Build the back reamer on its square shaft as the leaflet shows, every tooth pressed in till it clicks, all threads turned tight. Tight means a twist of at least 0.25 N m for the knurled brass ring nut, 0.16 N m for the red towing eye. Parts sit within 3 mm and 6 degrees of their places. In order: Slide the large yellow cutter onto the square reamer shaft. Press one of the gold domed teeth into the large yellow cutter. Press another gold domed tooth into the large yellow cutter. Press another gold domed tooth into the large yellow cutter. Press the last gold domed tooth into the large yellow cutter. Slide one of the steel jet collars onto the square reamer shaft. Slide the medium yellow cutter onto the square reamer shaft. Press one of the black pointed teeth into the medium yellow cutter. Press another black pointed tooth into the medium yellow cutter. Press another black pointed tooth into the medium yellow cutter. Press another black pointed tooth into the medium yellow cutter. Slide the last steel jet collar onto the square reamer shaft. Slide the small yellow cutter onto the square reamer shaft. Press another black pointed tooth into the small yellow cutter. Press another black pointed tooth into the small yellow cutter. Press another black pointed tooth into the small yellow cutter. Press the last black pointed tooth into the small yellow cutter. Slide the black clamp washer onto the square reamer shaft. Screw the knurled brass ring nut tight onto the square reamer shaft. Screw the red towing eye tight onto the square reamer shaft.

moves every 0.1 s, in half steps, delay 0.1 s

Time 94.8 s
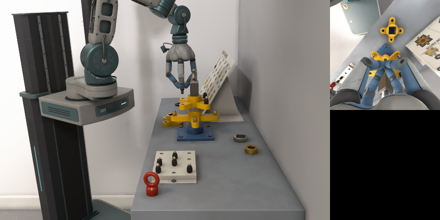C517 R516568574502600498600498493007t500488656i514500657m500515657r487500657e456470550

hold
R498500499
hold
hold
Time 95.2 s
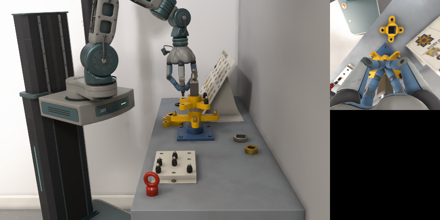C517 R516570574502600498600498493008t500488656i513500657m500515657r487500657e457471550

R500506500
R500512500
R500518500
R498522499
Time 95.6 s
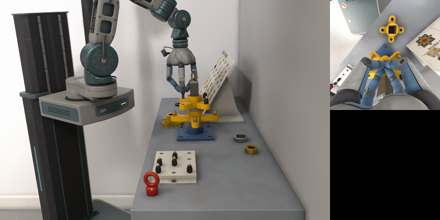C517 R516572574502600498600498493008t500488656i513500657m500515657r487500657e457471550

R500524497
R501524498
R500524500
R500526500
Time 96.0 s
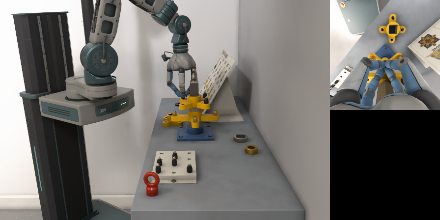C517 R516576574502600498600498493008t500488656i513500657m500515657r487500657e460471551

R500526500499500502500
hold
R500522500t500518489i471500480
hold
hold
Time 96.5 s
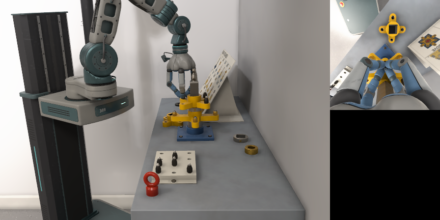C517 R516577574503600498600497493008t500488656i513500656m500515657r487500656e460471551

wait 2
R500512500t500510495i484500491m500484491r516500491
R500502500t500501500i499500500m500501500r499500500
R500500500t500498500i502500500m500502500r498500500
Rt500496500i504500500m500504500r496500500
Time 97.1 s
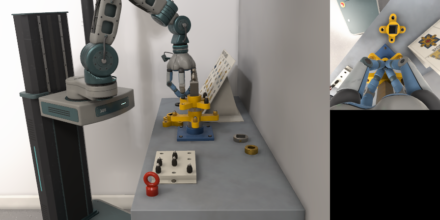C517 R516576574502600498600498493010t500487656i514500657m500516657r485500657e460472551

R500504500t500493500i506500500m500505500r495500500
Rt500492501i507500500m500506500r494500500
Ri505500501m500503501r495500501
R498494499r497500501
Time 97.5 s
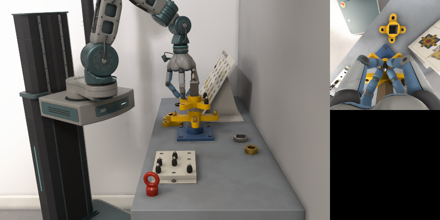C517 R516577574502600498600498494023t500479657i521500657m500522657r480500657e460472551

R500480500
R497460500
R484440501500502500500
R468434497500504500500
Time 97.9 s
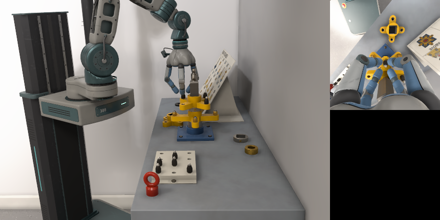C517 R515571574502600498600498493026t500478657i522500658m500522658r478500658e458471550

R442448481500510500500
R428474460502514501500
R434506435500514503500
R449530417500512503500
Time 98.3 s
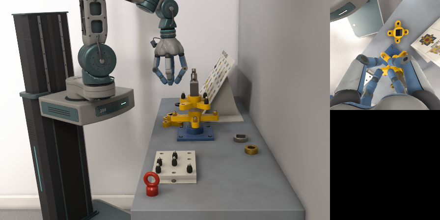C517 R503562568502600498599498486025t500478657i522500658m500522658r478500658e443469543

R470542409500512503500
R482544406502510501500
R492546405502508501500
R499548406502508501500
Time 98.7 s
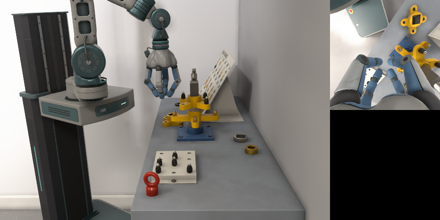C517 R497571548501600500597499478025t500478657i522500658m500522658r478500658e435469539

R505548405500508500500
R509546403500508500500
R512546405500506500500
R516548406497506500500
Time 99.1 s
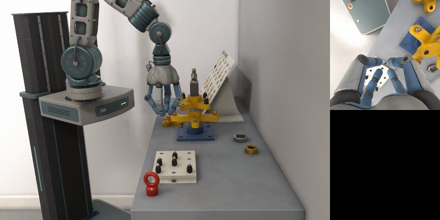C517 R498581528500600501596500472025t500478657i522500658m500522658r478500658e441470536

R520548408498506499500
R521548409498506499500
R523550413
R522552425498502499500
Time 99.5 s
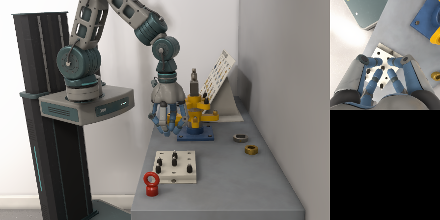C517 R501592508499600501595501468025t500478657i522500658m500522658r478500658e453475528

R517550448498502499500
R510546473
R504538491
R502530497t500504501i495500500m500494500r505500500
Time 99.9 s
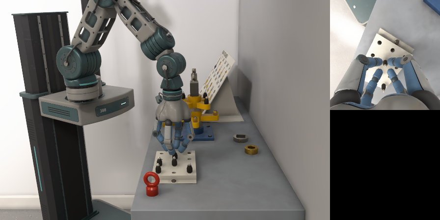C517 R504602498500600501595501468025t500478657i522500658m500522658r478500658e462482519

R500518500
Rt500505500i494500500m500494500r505500500
Rt500506500i494500500m500494500r505500500
R502500501t500506500i494500500m500494500r505500500
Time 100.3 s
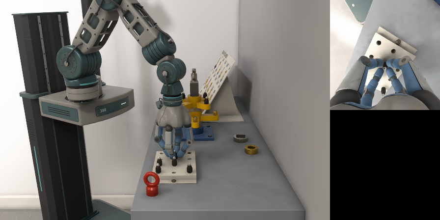C517 R504605498500600500595500467015t500482658i517500658m500517658r482500658e465484518

Rt500506500i494500500m500498500r505500500
Rt500504498i496500498m500494497r504500498
Rt500511493i483500490m500482489r516500491
Rt500519488i472500481m500470481r527500482
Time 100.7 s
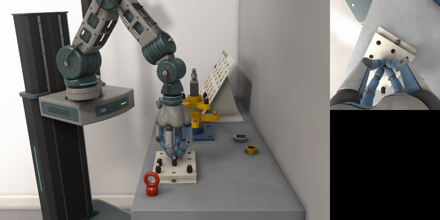C517 R505605498500600500595500467011t500485659i515500659m500515659r485500658e465483518

Rt500522486i468500477m500466477r531500478
Rm500467477
R500490500
R500476500e479492505
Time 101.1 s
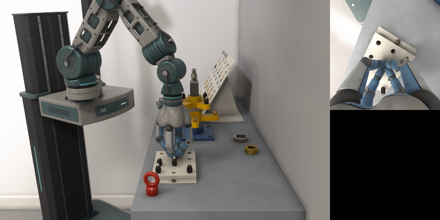C517 R505605498500600500595500467008t500487657i513500657m500513658r487500657e465484518

R501460508
R503450520
R509442539500498500500
R512434558500494500500
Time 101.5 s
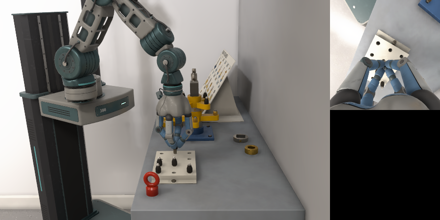C517 R505596501500600500595500467008t500487657i513500657m500513658r487500657e460480521

R513432571501490498500
R514436579503490500500
R516440583503488500500
R517446589503486500500
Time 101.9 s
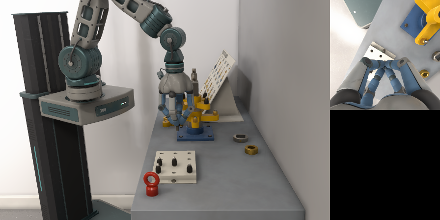C517 R508582517501600501597499474008t500487657i513500657m500513658r487500657e453474530

R518450592501486498500
R518454592501486498500
R515462592502486501500
R514470589502486501500
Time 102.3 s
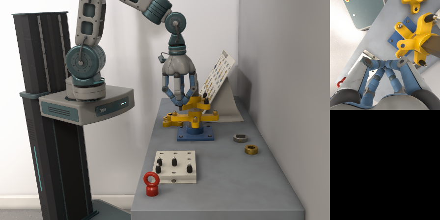C517 R512571536502600501599498484008t500487657i513500657m500513658r487500657e448470537

R514480577500488500500
R509490559500490500500
R506504536
R502514514
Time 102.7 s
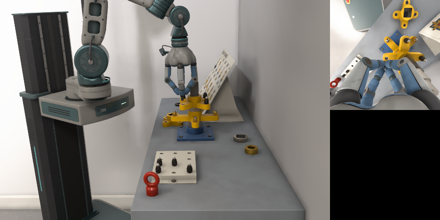C517 R514568551502600501600498492008t500487657i513500657m500513658r487500657e449470542

R500514503
hold
hold
hold
R500504497501498498500
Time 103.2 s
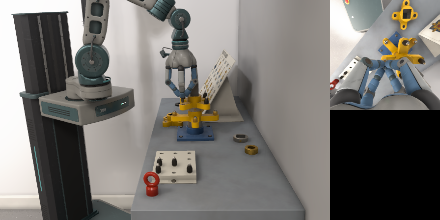C517 R515570552502600501600498492008t500487657i513500657m500513658r487500657e451470542

R500510497
R501516498
R503520500
R502524501
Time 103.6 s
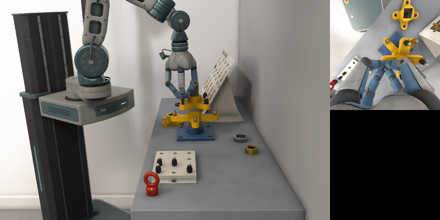C517 R515572552502600502600498493008t500487657i513500657m500513658r487500657e452470542

R500526500
R498524499
R498524499
R500526500500500503500
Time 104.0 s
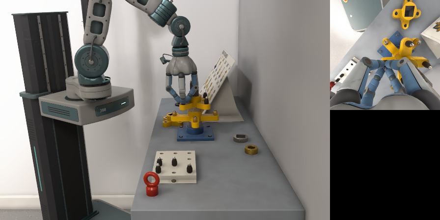C517 R515576552503600502600497493008t500487657i513500657m500513658r487500657e454471543

hold
hold
hold
hold
hold
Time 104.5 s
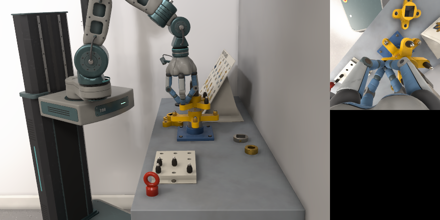C517 R515577552503600502600497493008t500487657i513500657m500513657r487500657e455471543

hold
R500512500t500514492i479500487m500478487r520500488
R498502499t500503499i495500498m500495498r505500498
R498500499t500498500i502500500m500502500r498500500
Rt500496500i503500500m500503500r496500500
Rt500494499i506500499m500507499r494500499
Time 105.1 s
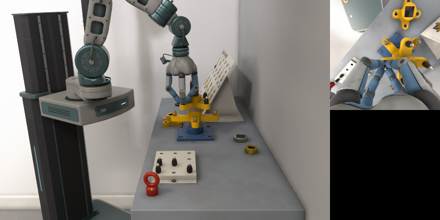C517 R515576552502600502600498493011t500485657i515500658m500515658r485500657e454471543

Rt500493500i507500499m500508499r492500500
Rt500496500i506500500r495500500
Rt500498501i503500501m500503500r498500501
R501490498m500500501
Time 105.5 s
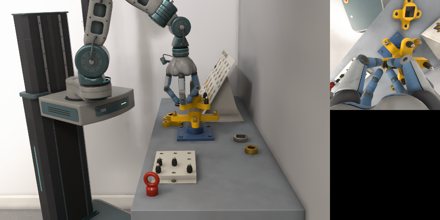C517 R515577552502600502600498493025t500478657i521500657m500522657r478500657e455471543

R500474500m500499500
R500454493m500499500
R504434481
R512428459t500488500i511500500m500511500r488500500
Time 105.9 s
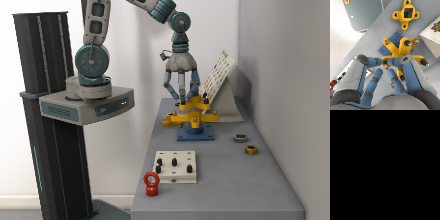C517 R515571551502600502600498493026t500478658i523500658m500522658r478500657e451470542

R522438435t500479500i521500500m500521500r478500500
R539460419500504500500t500481500
R556488415499510502500
R573516429499516502500
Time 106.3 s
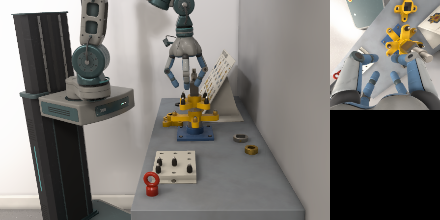C517 R520558539502600503600498492059t500460658i538500658m500538658r462500658e450470540

R586540453499524502500
R588554480497528500500
R589562500497528500500
R584568516498526499500
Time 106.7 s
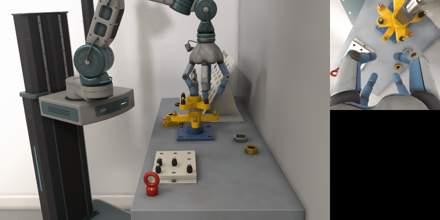C517 R536565528500600502597500476067t500457658i543500658m500543658r456500658e469475537

R582572527498524499500
R576574535498522499500
R571576542498520499500
R564580544497514498500
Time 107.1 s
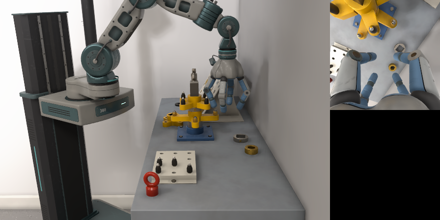C517 R554579532500600501591501459068t500457658i543500658m500543658r456500658e488485540

R556584543497510498500
R542580538e552556520
R527572524
R512556514
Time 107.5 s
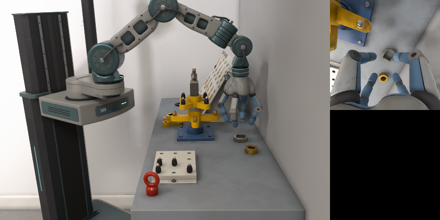C517 R565596541499600500588501452068t500457658i543500658m500543658r456500658e502497545

R504540508
R500524503500500500500
hold
R500502500
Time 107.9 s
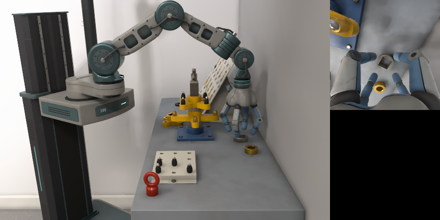C517 R567606542500600500588500452068t500457658i543500658m500543658r456500658e506502546

hold
hold
R501512498
R501522498
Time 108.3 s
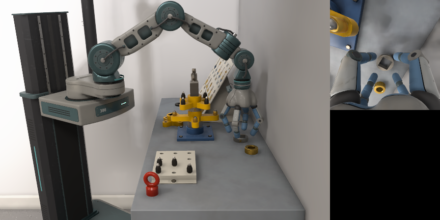C517 R567606542500600500588500452068t500457658i543500658m500543658r456500658e506502546

R500526500
R502520501t500506500i494500500m500495500r505500500
R502512501500500497500
R500506500t500506500i494500500m500495500r505500500
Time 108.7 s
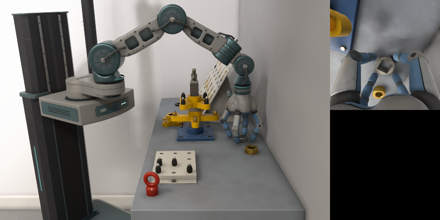C517 R567611542500600500588500452063t500460658i541500658m500541658r458500658e508505546

Rt500506500i494500500m500495500r505500500
Rt500506500i494500500m500495500r505500500
Rt500501500i494500500m500495500r505500500
Ri499500500m500499500r505500500
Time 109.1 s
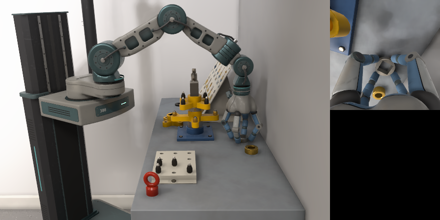C517 R567611542501600500588499452051t500466658i535500658m500536658r464500658e508505546

Rt500505498i493500497m500494498r505500498
Rt500512496i484500494m500485495r514500495
Rt500517494i476500490m500477491r522500491
Rt500516494i475500490m500476490r524500490
R500498500i476500490
R500486500
R500472500
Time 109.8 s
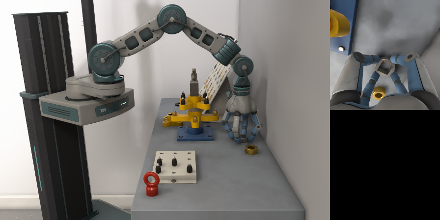C517 R567611542501600500588499452048t500468657i533500658m500535657r466500657e508505546

R496454499
R491436499
R484416498
R476402500
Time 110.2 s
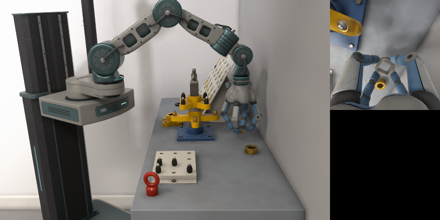C517 R566600542501600500588499452048t500468657i533500658m500535657r466500657e504499546

R472398502500498503500
R468400504500496503500
R464402506502494501500
R459402510500494500500
